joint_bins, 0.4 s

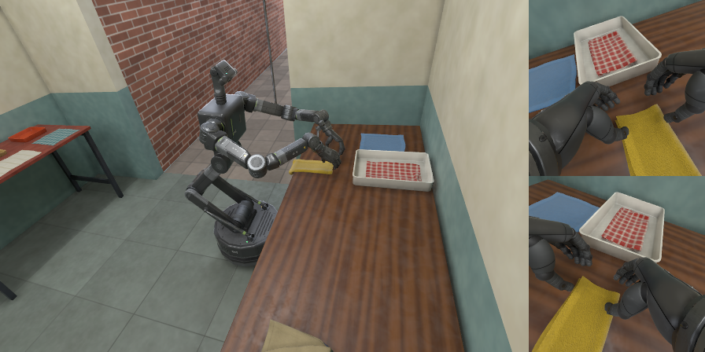R joints 71 21 -61 72 56 -65 53, 638 -40 76, -12 40 -91, 99 0 -13, 50, tips 15 15 125, 21 79 125, 4 79 125, -13 80 122, -28 82 109. L joints 69 20 -56 71 53 -67 50, 644 50 76, -11 -40 -91, -99 -1 12, 51, tips 15 -14 124, 21 -80 125, 4 -79 125, -13 -80 121, -27 -82 109. Torso joints 251. Base. Camera 829 -1388 986, -33 74 -58, 94 31 -13

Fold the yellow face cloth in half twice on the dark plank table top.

127 130 128 132 126 128 130 134 128 128 128 128 128 128 128 128 128 128 128 128 127 129 128 128 129 128 130 128 127 129 136 128 128 128 128 128 128 128 128 128 128 128 128 128 128 128 128 128 128 128
